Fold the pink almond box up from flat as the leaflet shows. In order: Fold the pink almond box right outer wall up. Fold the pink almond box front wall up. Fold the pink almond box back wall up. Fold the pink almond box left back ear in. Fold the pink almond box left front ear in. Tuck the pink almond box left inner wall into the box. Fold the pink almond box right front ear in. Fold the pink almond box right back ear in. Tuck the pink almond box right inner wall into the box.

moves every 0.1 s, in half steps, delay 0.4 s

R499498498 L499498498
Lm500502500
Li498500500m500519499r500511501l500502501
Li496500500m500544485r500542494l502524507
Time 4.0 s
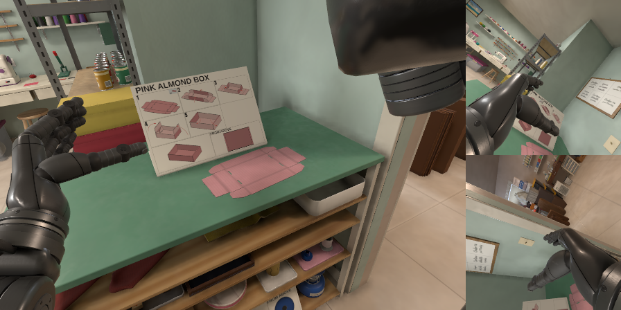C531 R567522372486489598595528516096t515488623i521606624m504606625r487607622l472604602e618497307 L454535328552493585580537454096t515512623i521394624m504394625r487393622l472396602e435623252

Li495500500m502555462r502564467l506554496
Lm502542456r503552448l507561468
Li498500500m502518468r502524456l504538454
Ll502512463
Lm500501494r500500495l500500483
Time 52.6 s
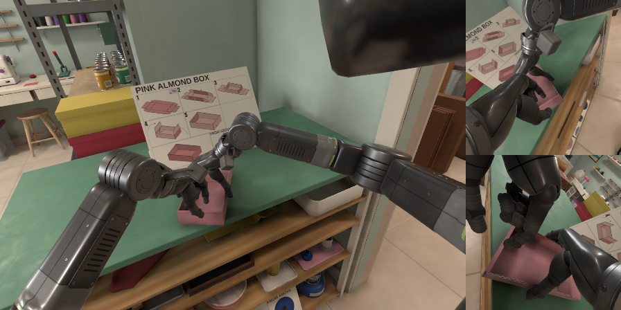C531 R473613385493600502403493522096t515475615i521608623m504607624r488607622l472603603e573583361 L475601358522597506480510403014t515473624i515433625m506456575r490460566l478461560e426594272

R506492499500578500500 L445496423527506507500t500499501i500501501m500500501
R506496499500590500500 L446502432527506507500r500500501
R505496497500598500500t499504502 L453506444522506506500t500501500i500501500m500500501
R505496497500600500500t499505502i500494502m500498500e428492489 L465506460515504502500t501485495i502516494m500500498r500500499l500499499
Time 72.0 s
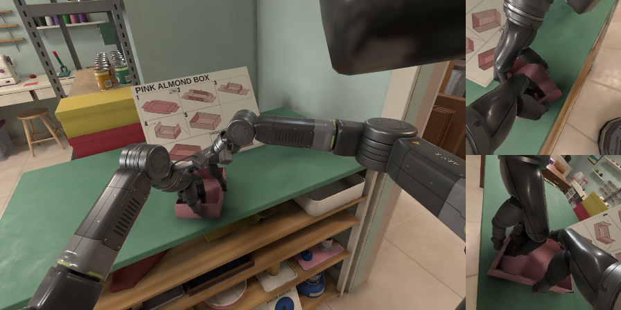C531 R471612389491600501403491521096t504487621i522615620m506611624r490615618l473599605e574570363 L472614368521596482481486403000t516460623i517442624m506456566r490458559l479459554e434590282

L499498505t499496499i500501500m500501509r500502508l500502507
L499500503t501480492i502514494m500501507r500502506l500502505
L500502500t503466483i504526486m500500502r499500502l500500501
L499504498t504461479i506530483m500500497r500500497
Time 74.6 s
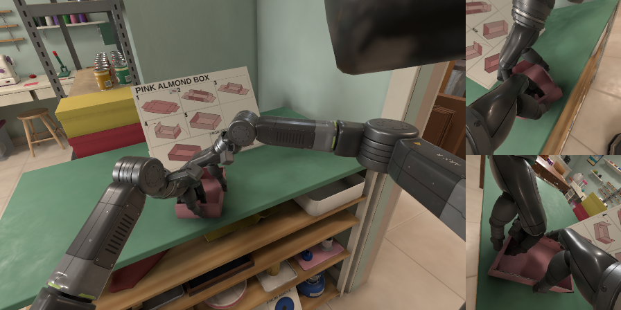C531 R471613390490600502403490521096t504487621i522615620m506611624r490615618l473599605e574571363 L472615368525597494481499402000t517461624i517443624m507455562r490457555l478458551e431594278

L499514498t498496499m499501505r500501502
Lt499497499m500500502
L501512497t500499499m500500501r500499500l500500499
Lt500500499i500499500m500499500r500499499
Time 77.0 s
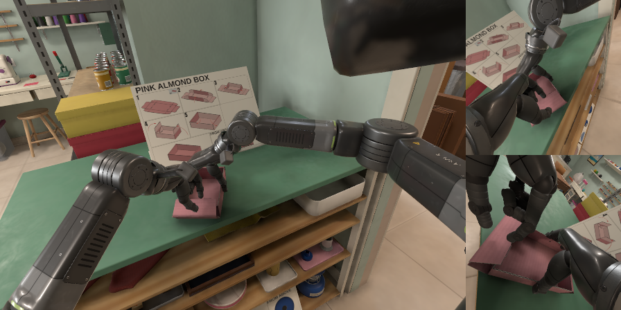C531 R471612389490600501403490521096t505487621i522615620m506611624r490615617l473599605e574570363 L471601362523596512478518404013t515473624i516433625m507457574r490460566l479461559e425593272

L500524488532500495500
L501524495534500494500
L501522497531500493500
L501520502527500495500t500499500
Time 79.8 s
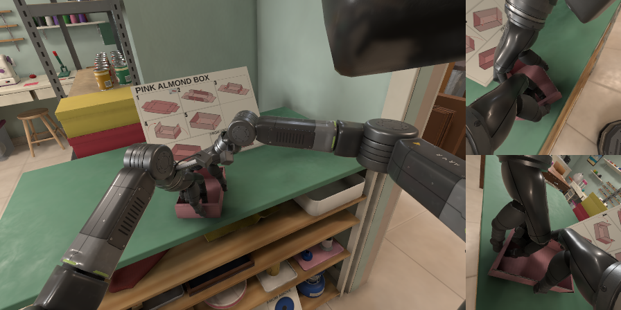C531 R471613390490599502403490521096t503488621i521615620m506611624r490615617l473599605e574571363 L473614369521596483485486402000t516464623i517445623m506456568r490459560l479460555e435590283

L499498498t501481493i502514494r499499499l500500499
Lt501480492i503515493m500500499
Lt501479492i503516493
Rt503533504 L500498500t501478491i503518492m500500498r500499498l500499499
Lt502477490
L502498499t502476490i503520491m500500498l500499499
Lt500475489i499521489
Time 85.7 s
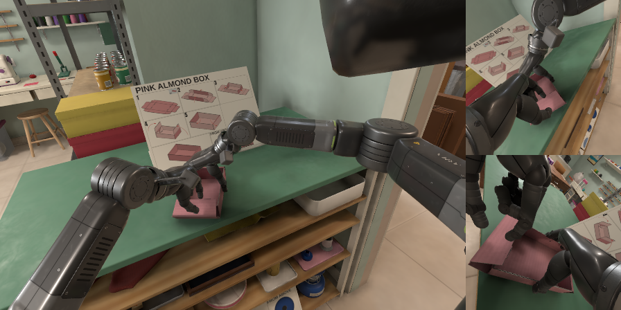C531 R471612389491600501403491521096t505488621i522615620m506612624r490615616l473599605e574570364 L472601361524595519482523404014t515473624i515432625m506456574r490460566l478461559e424596269

Ri500487505 L500526493532504495500
Rt501503501 L502524499530504496500
Rt500503500i500487505m500495501 L502520499526502496500
Rt500503500i500488505 L502512499515500498500
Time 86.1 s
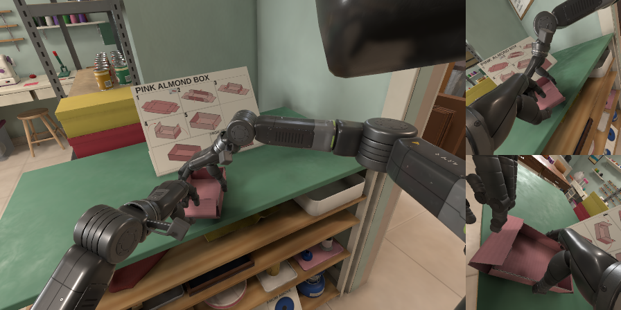C531 R471613389491600502403491521096t505487620i522613621m506612624r490615617l473599605e574570363 L470603356528586542482548414014t515473624i515432625m506456574r490460566l478461559e421607254

L500504500506500499500
hold
Rt500503501 L502498499
Ri500490504
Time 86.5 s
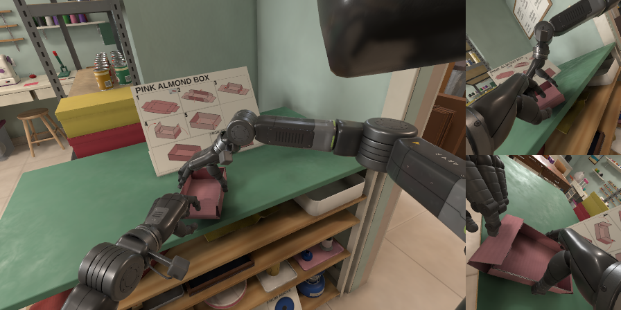C531 R471612389492600502403491521096t507486620i522613621m506611624r490614617l473599605e574570363 L470608356531575558481565426014t515473624i515432625m506456574r490460566l478461559e423615244

hold
Rt501505501r498500500
L504498500
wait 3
Rt501501500i501491503r499500500
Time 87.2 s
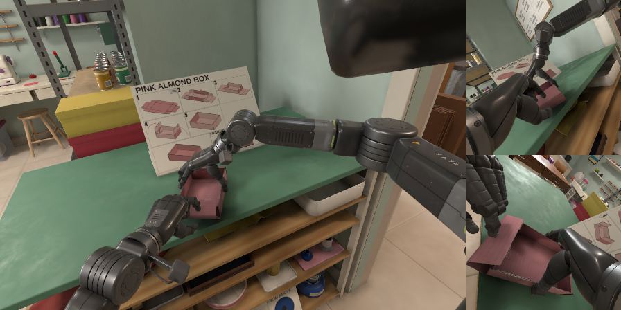C531 R471612389491600502403491521096t508484620i522613621m506610624r490613617l473599605e574570363 L470608357531574559482566427014t515473624i515432625m506456574r490460566l478461559e424616243

R502504496t502500500
Rt503499499i500492503r500501500
Rt502500500r500501500
Rt502500500
hold
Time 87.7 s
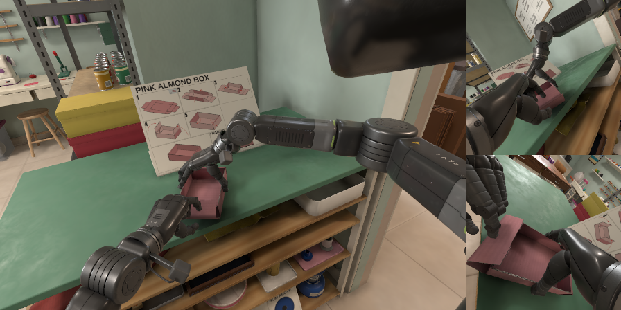C531 R471612389491600502403491521096t508484619i522613621m506610624r488614617l473599605e574570363 L471608357531574559482566427014t515473624i515432625m506456574r490460566l478461559e424616243

R504506495t501503501r500499500 L502496496
R510504485t500504502m498498501 L507498484504500500500
R515500475 L512500470509502499500
R518502471i501497501m499497500 L515498463512502497500
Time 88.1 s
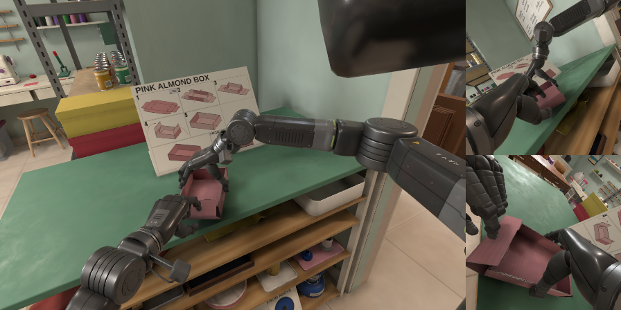C531 R471612389491600502403491521096t511481618i522610622m506607625r488615617l473599605e574570363 L471608357531574559482566427014t515473624i515432625m506456574r490460566l478461559e424616243

R514504473t500503501m501497500r500501500 L515498466511502496500
R509506480i500497501 L508500479
hold
L502498499
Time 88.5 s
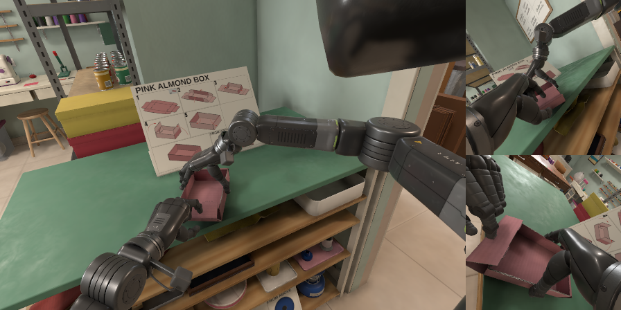C531 R472612387491600502403491521096t511481619i522609623m505607625r488614617l473599605e576570364 L472608354532572561482568429014t515473624i515432625m506456574r490460566l478461559e424618240

hold
L501498502t500499500i500502500
L501502518504504500500t500496499i500504499
L503504536504506500500t500499500i500501500
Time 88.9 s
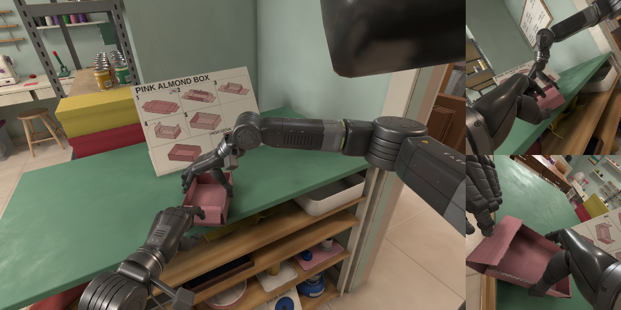C531 R474612383492600502403491521096t512480618i522609623m505606625r488615617l473599605e578570364 L474608349533569565482572433014t515473624i515432625m506456574r490460566l478461559e425620235

L505500548490504503500t500496499i500504499
L507494551475500508500t500492498i501508498m500500497r500500497l501500498
L509492539466498509500t500493498
L506496522463498508500t500495499m500500497r500500497l501500497
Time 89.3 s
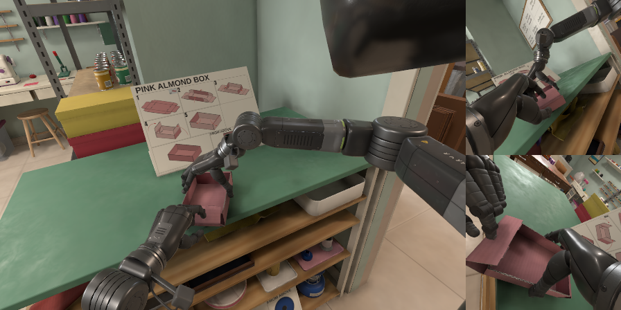C531 R474612383492600502403491521096t512480618i522609623m505606625r488615617l473599605e578570364 L474608352535568565481573434011t515471624i515435625m506456574r490460566l478461559e425619236

L504498511464498505500t500499500i500501500m500500497r500500497
L504502507464498505500i499498501m500500497l500500498
L504504507464498505500t500500501i499497501m500500497r500500497l500499498
L504506507465496507500t500501501i499497501r500499498
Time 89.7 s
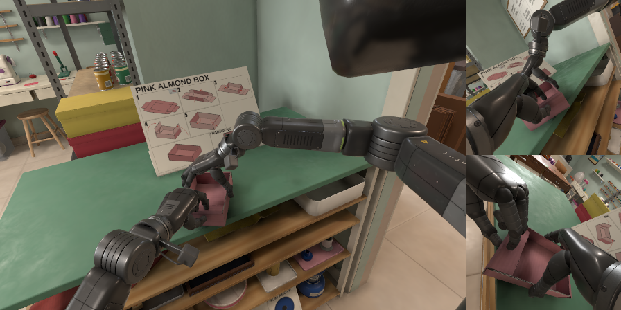C531 R474612384492600502403491521096t511480618i522609623m505606625r488615617l473599605e578570364 L475609361532580550478558422004t515468623i516440624m507456571r490460564l479461557e425614250

L505506509462496506500i500497501m499500500r500499500
L506506506463496504500t500501500m500500502l500500501
L505508504463496504500r500500502l500501502
L504510502464496505500t500497499i500502499m500500502r500500502l500501502
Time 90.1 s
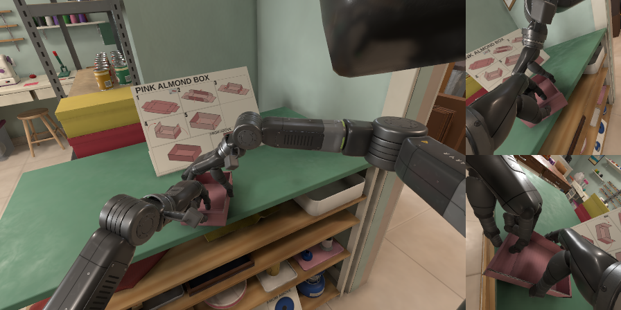C531 R474612384491600502403491521096t511481618i522609623m505606625r488615617l473599605e578570364 L476609362528592527477534409006t515469624i516439624m507456568r490460560l479460555e424605261

L504514502465498507500t501490497i501509497
L502516499467500508500t501489497i501510497
L501512497480500505500t501489497i501509497m500500499r500500499l501499499
Lt501490497m500500498r500500498
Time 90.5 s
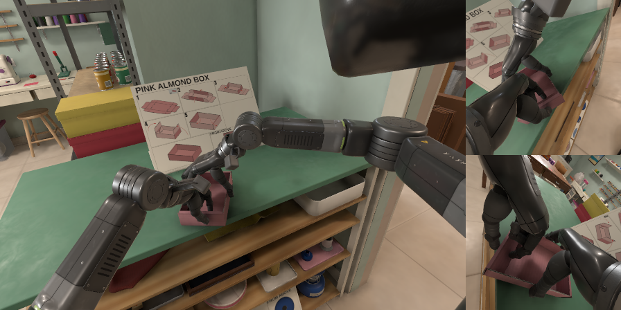C531 R474612384491600502403491521096t511481618i522609623m505606625r488615617l473599605e578570364 L476612363524597500480505402010t515471624i516436625m507456569r490459562l478460556e427597272

Rt499504501m501498500r500499500 L498502497t501489497i501505499
Lt501489497l500500499
L499500498t500488496i501506498
L499498498t500486496i501509497m500500499
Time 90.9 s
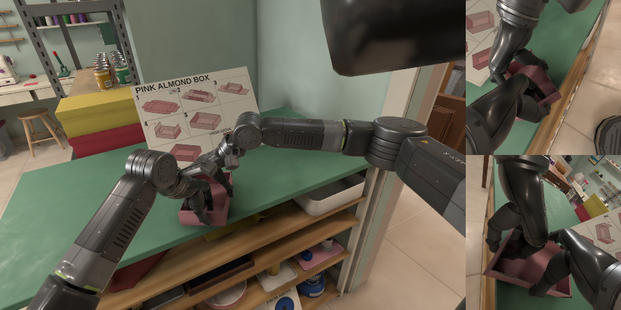C531 R474612384491600502403491521096t511481618i522609623m505606625r488615617l473599605e578570364 L477615362521596481480485403000t516465623i517445622m506456570r490459562l479460556e432592280

Lt500485495i501509497r500499499
L499496498t501484494i502511496
L499496498t501483493i502513495l500500499
L499494498t502482493i503515494m500500499
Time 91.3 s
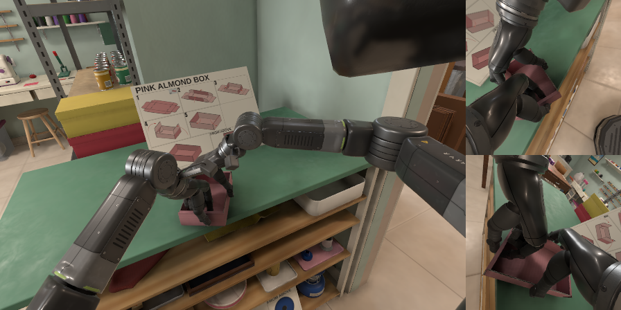C531 R474612384491600502403491521096t510481618i522610623m506606625r488614617l473599605e579570364 L477615362521596481480485403000t516463623i517446623m506456568r490459561l479460555e432592280

Lt502481492i503516493r500500499l500499499
Lt501486495i502511496m500500497r500499497l500499498
Li501510496
Ll500499498
Lm500499498r499499498
hold
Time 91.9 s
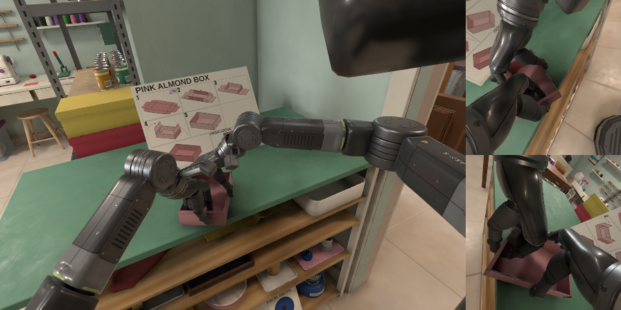C531 R474612384491600502403491521096t510481618i522610623m506606625r488614617l473599605e578570364 L476614361521596482480486403000t516462623i517446624m506456567r490458560l478460554e431591279

hold
L499496498
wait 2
L499500498506498494500t501489496i501508497
L499504498510496489500t500493498i500504499
L499506498512496493500t500494498i500502499
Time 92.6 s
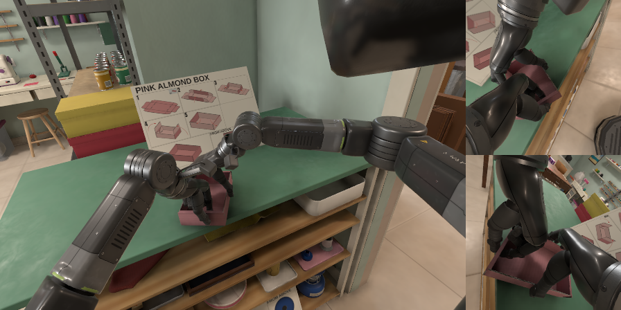C531 R474612384492600502403492521096t510481618i522610623m506606625r488614617l473599605e578570364 L476614361521596482480486403000t516462623i517446624m507455563r490457556l478458551e431592279

L499508498511498496500t500495498
L500512496510500497500t500495499i500501500
L500512496509500499500t500496499
L499510498506500499500i499500500
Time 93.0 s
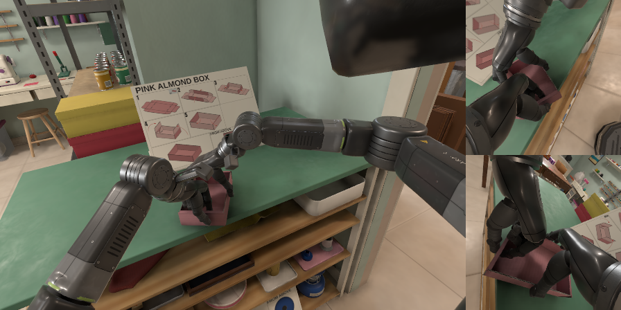C531 R474612384492600502403491521096t509481618i522610623m506606625r488614617l473599605e578570364 L477614362525596487482492402000t516463623i517446624m507455563r490457556l478458551e430594277

L499512498m500501502r500501501
Rt501505502 Lt499496499i500499500l501501501
L498512497t499497499i500498500m500501503r500501502
Rt501504501 Lm500501504l501501502
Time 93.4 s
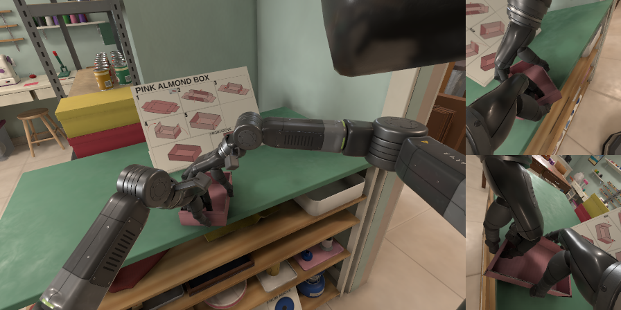C531 R474612384491600502403491521096t509481618i522610623m506606625r488614617l473599605e579570364 L477615362527596495482500402000t516464623i516445624m507455562r490457556l478458551e429597274

Lt499498499i499500500r500501502
Lm500501505r500501503l500501502
L501514497t499498500
L501514497t499498500i500500501m499500502
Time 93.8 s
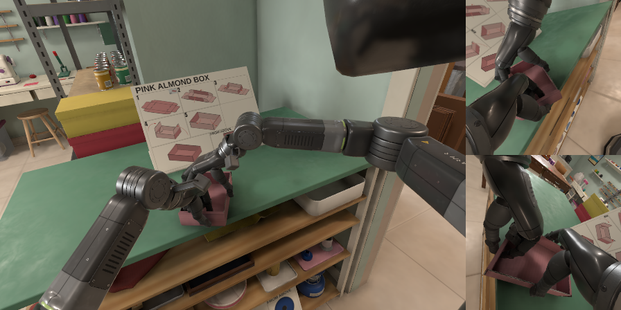C531 R474612384491600502403491521096t509482619i522610622m506607625r488614617l473599605e578570364 L477615362527596496482501402000t516465624i516444624m507455563r490458557l478459552e429598273

Lt499500500i500497500m499500502l501500502
L500512496t499505500i499493500m499500507r500502503l501501503
L500508496t499508500i499490500m500500507r500501507l501502503
L500506496i499492501m500500507l501501503
L501500497m500500506r500500506
L501492497m500500505e498488504
L502480496m500500506r500499504l500500501
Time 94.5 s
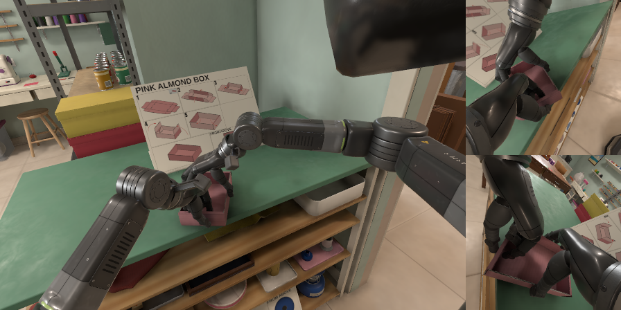C531 R474612384491600502403491521096t509482618i522610622m506607625r488614617l473599605e578570364 L477615362527596496482501402002t516466624i516442625m506456564r490459559l478460555e429598273

L501470497m500499505r500499502
L501476497m500499503r500499500
Lm500500501r500500499l500499501
Lm500500499
